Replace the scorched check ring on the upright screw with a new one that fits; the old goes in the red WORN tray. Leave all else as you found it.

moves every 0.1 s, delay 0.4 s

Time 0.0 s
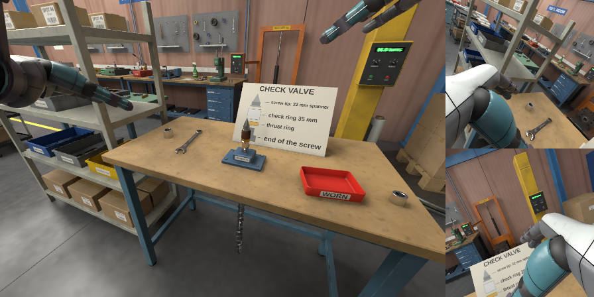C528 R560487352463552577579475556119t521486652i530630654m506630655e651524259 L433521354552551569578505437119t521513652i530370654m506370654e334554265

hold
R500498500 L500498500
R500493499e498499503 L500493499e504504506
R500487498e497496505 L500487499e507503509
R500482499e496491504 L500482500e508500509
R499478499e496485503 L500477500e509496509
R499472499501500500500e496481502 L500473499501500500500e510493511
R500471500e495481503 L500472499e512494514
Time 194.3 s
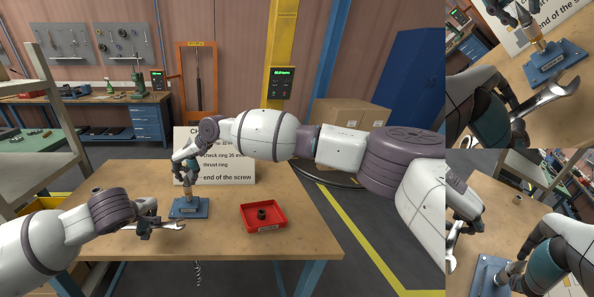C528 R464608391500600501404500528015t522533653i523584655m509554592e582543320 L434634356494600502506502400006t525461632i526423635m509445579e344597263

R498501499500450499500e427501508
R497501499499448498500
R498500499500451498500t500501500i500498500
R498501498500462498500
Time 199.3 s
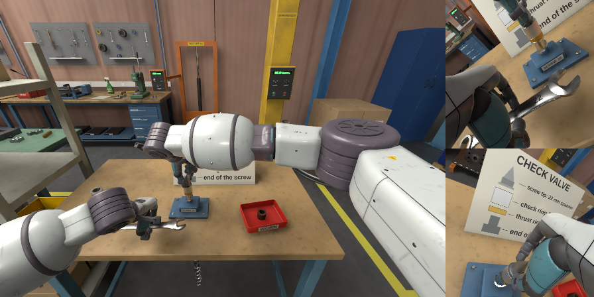C528 R464608390500600500542500591012t519535653i524580655m508556578e560541324 L434634356494600502506502400006t525461632i526423635m509445579e344597263

Rm500500503
Rm500501502
R500497500
R500489500e501490499
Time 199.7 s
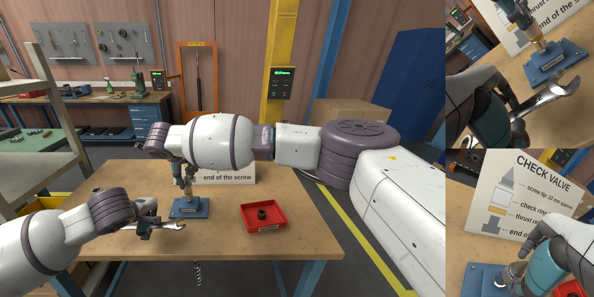C528 R464608390500600500542500591024t521526653i522589655m509554590e560541324 L434634356494600502506502400006t525461632i526423635m509445579e344597263

R501479500500499500500t500503500i500498500
R503474502501495501500t501504499i500496499
R506477504501490501500t501510498i501490498m500500497 Lt501491497
R509483507501485501500t500502500i500498500m500499500
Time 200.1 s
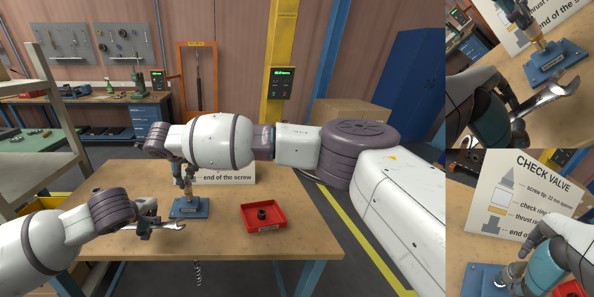C528 R464607390500600500542500591025t521526653i522590655m509555593e560541324 L434634356494600502506502400006t525461632i526423635m509445579e344597263

R511488508502482502500t500506499i500495499m500500498
R511493509502481502500t499496501i499504501m500500502e529498495
R511495509502481502500e529499494
R510495509502481502500e527501494
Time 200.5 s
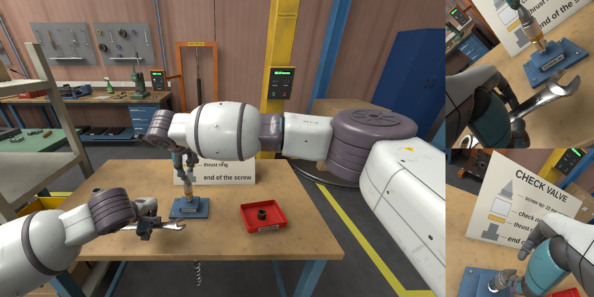C528 R466598392500600501533499594015t522533652i523583654m509555591e564536324 L434635356494600502506502400006t525461633i526423635m509445579e344597263

R511495509503481502500e529504493
R511496509503481502500e527505493
R511496509503481502500e525506493
R511496509502481502500e523506493
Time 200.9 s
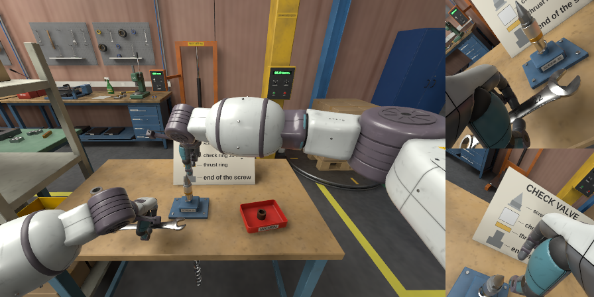C528 R470595395498600503507497600019t521530653i522586655m509554593e575535322 L434634356494600502506502400006t525461633i526423635m509445579e344597263

R511497509502481502500e522507493
R511496509503481502500e519506494
R511496509503481501500
R511497508503481501500
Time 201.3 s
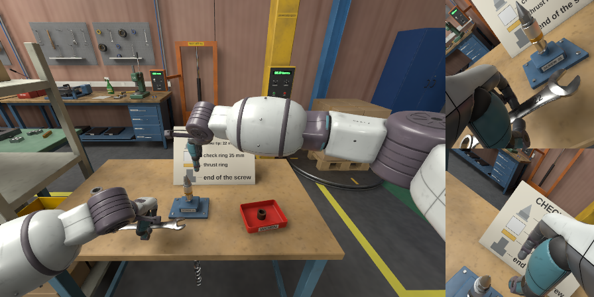C528 R474593399495600506480493598020t521530653i522587655m509554593e585536319 L434634356494600502506502400006t525461633i526423635m509445579e344597263

R511497509503481501500
R511497509503481501500
R511497510503482501500
R511498509504482501500e506509498
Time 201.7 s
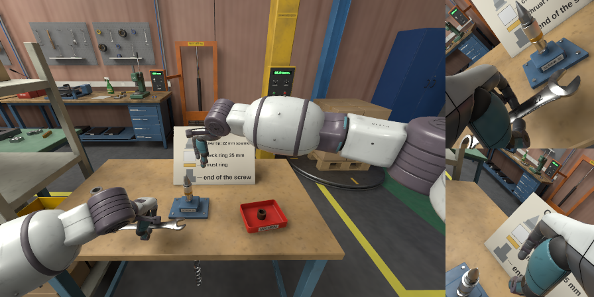C528 R478592403493599508455490589020t521530653i522587655m509554593e593538316 L434634356494600502506502400006t525461633i526423635m509445579e344597263

R510498509504481501500
R510497509504481500500
R511501509504481500500
R510500510504481500500
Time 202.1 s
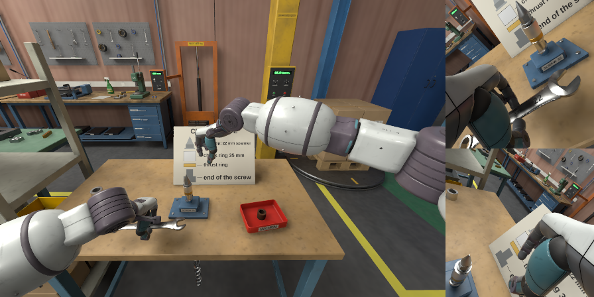C528 R482591406490599510433486573020t521530653i522587655m509554593e597542315 L434634356494600502506502400006t525461633i526423635m509445579e344597263

R511501510504482500500
R510500509504482499500e491514503
R510500508505481499500e490510504
R510499509505481499500
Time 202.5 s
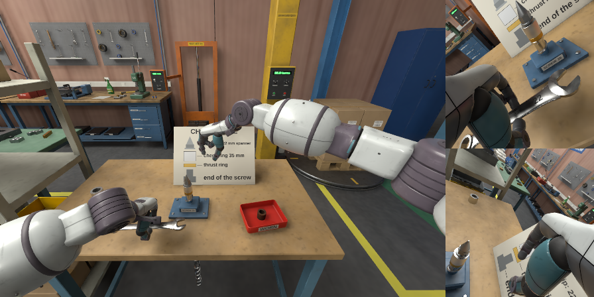C528 R486590410487598513416482552020t521530653i522587655m509554593e598547314 L434634356494600502506502400006t525461633i526423635m509445579e344597263

R511501509505482499500
R510500509504483498500
R508500508504484498500
R507500507503487498500
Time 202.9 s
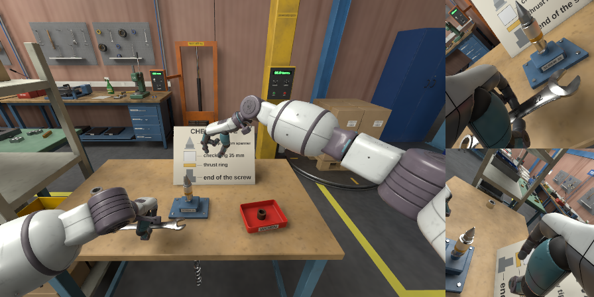C528 R490590414484598515406480527020t521530653i522587655m509554593e595553315 L434634356494600502506502400006t525461633i526423635m509445579e344597263

R505501505503490499500
R505500504502492499500
R503500502501495499500
R502500501501498499500
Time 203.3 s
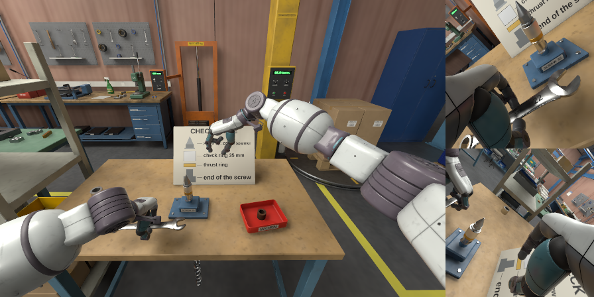C528 R494590417482597517402481505020t521530653i522587655m509554593e589556317 L434634356494600502506502400006t525461633i526423635m509445579e344597263

hold
hold
hold
L498493508500502500500
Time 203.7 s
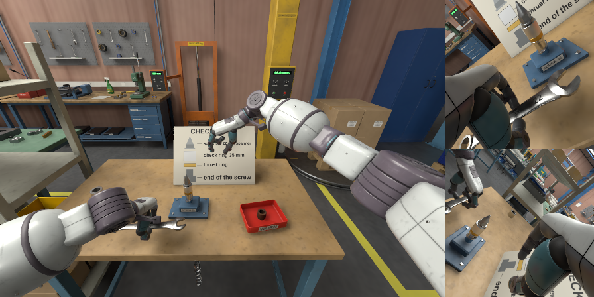C528 R496590419481597517402482493020t521530653i522587655m509554593e584557319 L434634356494600502506502400006t525461633i526423635m509445579e344597263

L495487517499504500500
L492478529499506500500
L490474536499508500500
L488469540499509500500
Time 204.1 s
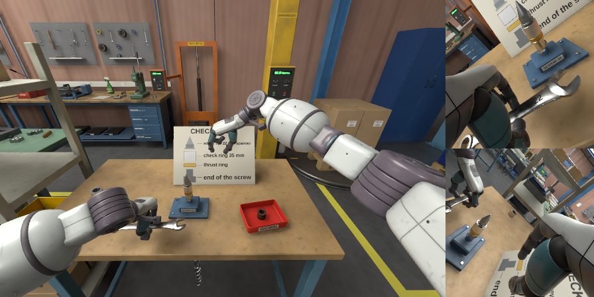C528 R496590419481597518402482492020t521530653i522587655m509554593e585556319 L434634356494600502506502400006t525461633i526423635m509445579e344597263

L488468542499509500500
L488468542499509500500
L488468542499509500500
L489470539499508500500
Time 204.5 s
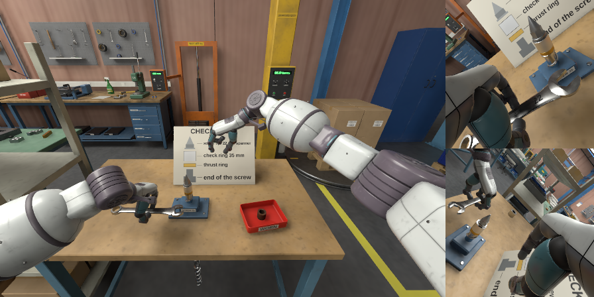C528 R496590419481597518402482492020t521530653i522587655m509554593e585556319 L430625368494600500497500400006t525461633i526423635m509445579e345595268

L491473536500508500500
L500481528500506500500
L508488520500504500500
L513496511
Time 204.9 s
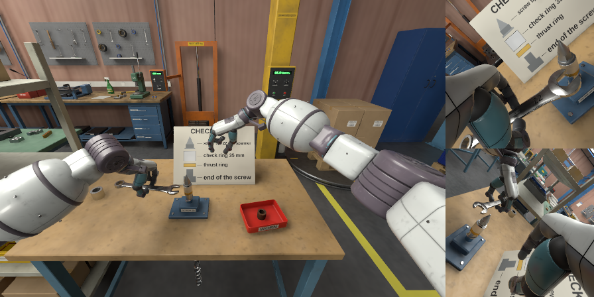C528 R496590419481597518402482492020t521530653i522587655m509554593e585556319 L425613385494600499484498401006t525461633i526423635m509445579e349592278

L512500504501501500500
L508501500
hold
hold
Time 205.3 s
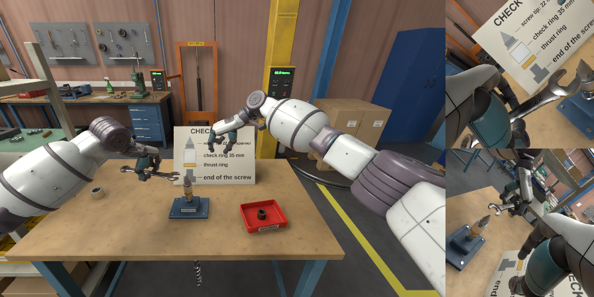C528 R496590419481597518402482492020t521530653i522587655m509554593e585556319 L426606395494600498476496403006t525461633i526423635m509445579e355591287

hold
R500500500 L506500500
L512501500
L515503500
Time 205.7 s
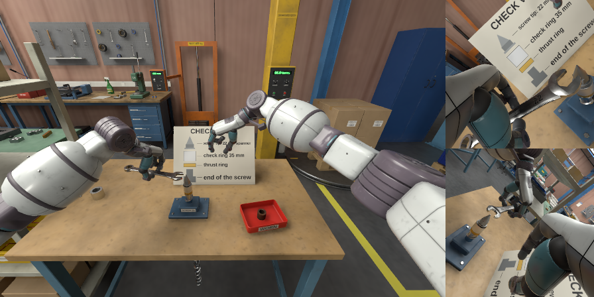C528 R496590419481597518402482492020t521530653i522587655m509554593e585556319 L429607396494600499476497403006t525461633i526423635m509445579e357592289

L514504500
L510507499
L505508500e501501500
L502506502
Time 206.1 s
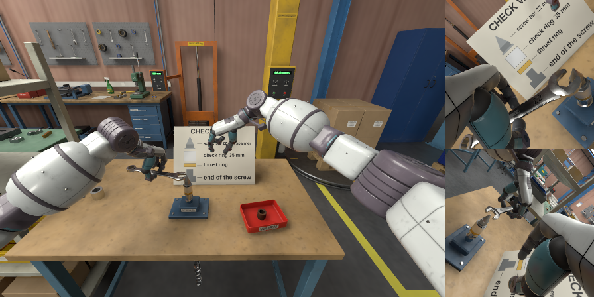C528 R496590419481597518402482492020t521530653i522587655m509554593e585556319 L432607396494600499476497403006t525461633i526423635m509445579e358593290

L501503504
L501503501
L499503497
L498502493
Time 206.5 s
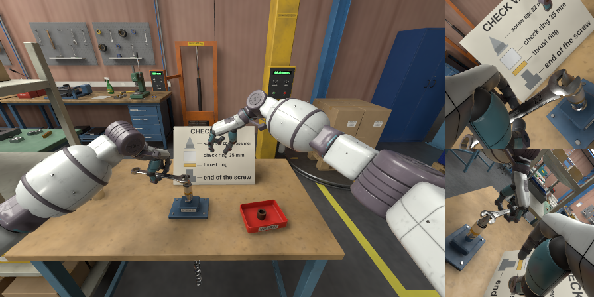C528 R496590419481597518402482492020t521530653i522587655m509554593e585557319 L435610396494600499476497403006t525461633i526423635m509445579e360595292

L498501494
L500501498
L502502503500500501500
L502502506500500502500
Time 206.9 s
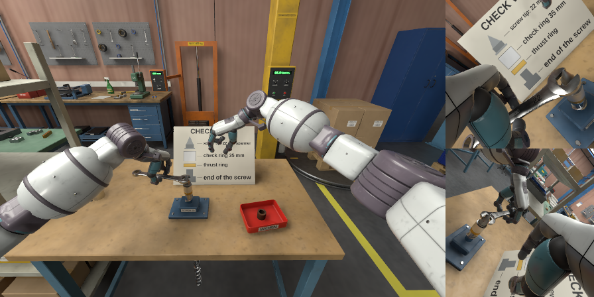C528 R496590419481597518402482492020t521530653i522587655m509554593e584556319 L435612396494600499476497403006t525461633i526423635m509445579e360595291

L502502506
L500501502501500502500
L499502496501500502500
L498501493501500502500
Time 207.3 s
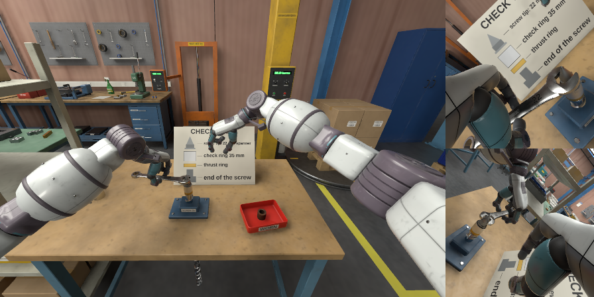C528 R496590419481597518402482492020t521530653i522587655m509554593e585557319 L435613396493600499476497403006t525461633i526423635m509445579e360595291

L499501494501500502500
L500501498501500502500
L501501503500500502500
hold
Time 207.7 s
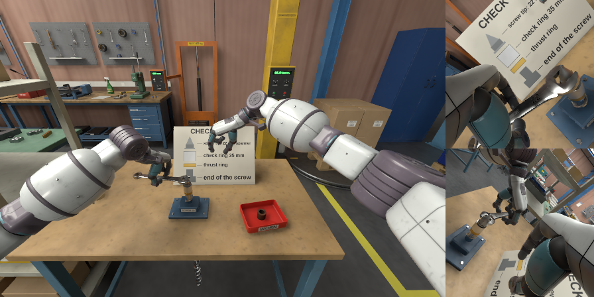C528 R496590419481597518402482492020t521530653i522587655m509554593e584557319 L435614396490600500476497403006t525461633i526423635m509445579e360596291

hold
hold
hold
hold
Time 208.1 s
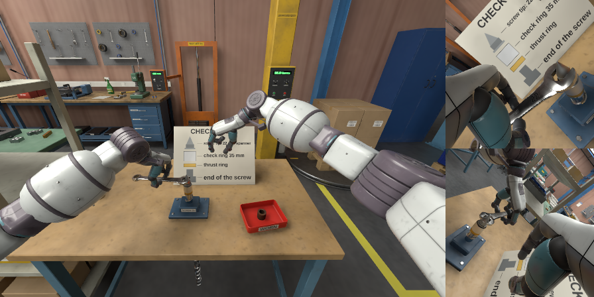C528 R496590419481597518402482492020t521530653i522587655m509554593e585557319 L435614396488599500476497403006t525461633i526423635m509445579e360596291

hold
L501500502500502500500
L501500505500505500500
L502499506500506500500
L502498506500506500500
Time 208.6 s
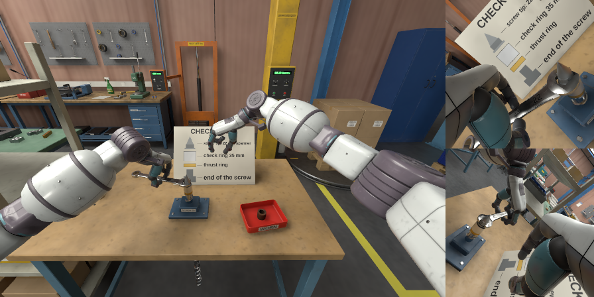C528 R496590419481597518402482492020t521530653i522587655m509554593e585557319 L435614396488599500476497403006t525461633i526423635m509445579e361596291

L502499505500506500500
L502500505500506500500
L502500506501506499500
L502500506500506499500
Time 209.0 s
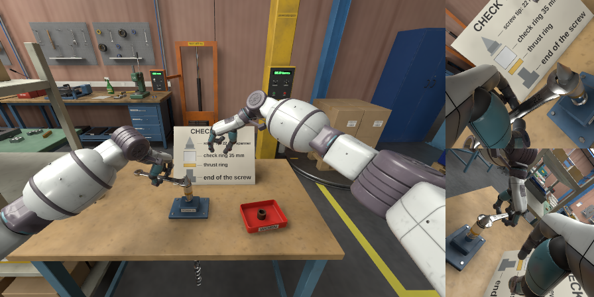C528 R496590419481597518402482492020t521530653i522587655m509554593e585557319 L435614398488599501470497405006t525461633i526423635m509445579e361595292

L502500506500506500500t501490495
L503499506500506500500
L503500506500506500500
L503500506500506500500
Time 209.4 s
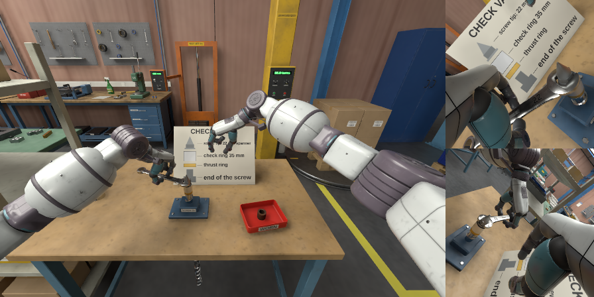C528 R496590419481597518402482492020t521530653i522587655m509554593e585557319 L436614400488599502462498408006t525461633i526424635m509445579e361595293

L503500506500506500500
L503500507500506500500
L503500506500506500500
L503500505500505500500
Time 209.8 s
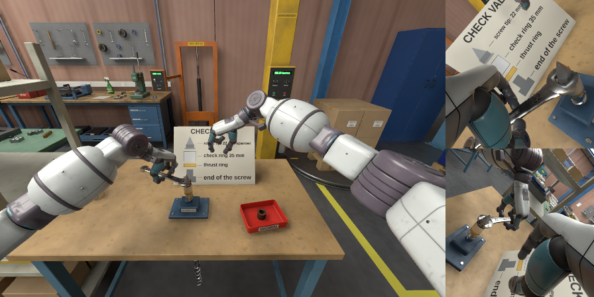C528 R496590419481597518402482492020t521530653i522587655m509554593e585557319 L437615402488599503454497411007t525462633i527424634m509445579e362595294

L503500505500504500500
L503500505500504500500
L503500504500503500500
L503500504500503500500
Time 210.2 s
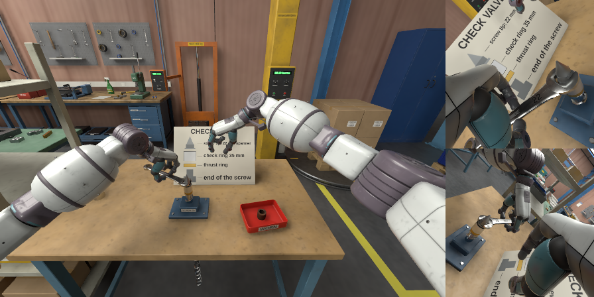C528 R496590419481597518402482492020t521530653i522587655m509554593e585557319 L438615404489599504447498415007t525462633i527424634m509445579e364595295

L503500504500503500500
L503500504499503500500
L503500504499502500500
L503500504500502500500
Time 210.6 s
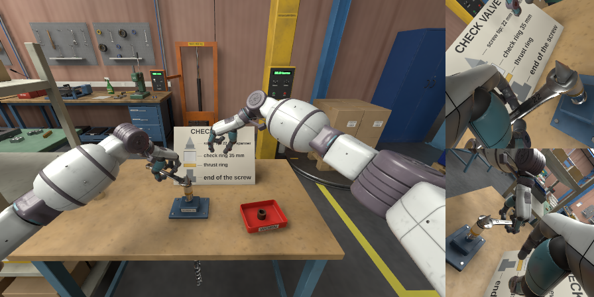C528 R496590419481597518402482492020t521530653i522587655m509554593e585557319 L439615405489599505443498418007t525462633i527425634m509445579e364595296

L503500504500503500500
hold
L503500504500502500500
L503500504500503500500
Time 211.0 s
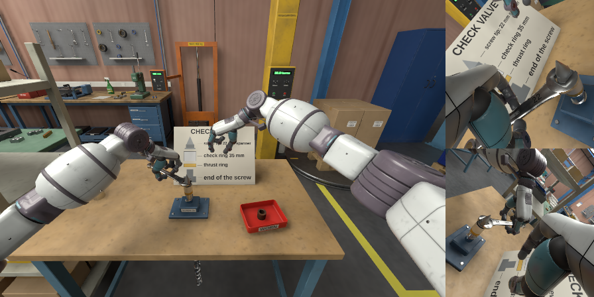C528 R496590419481597518402482492020t521530653i522587655m509554593e585557319 L439615406489599505440498420007t525463633i527425634m509445579e365595297

L503500504i501506497
L503500504499502500500
L503500504499503501500
L503500504500503501500
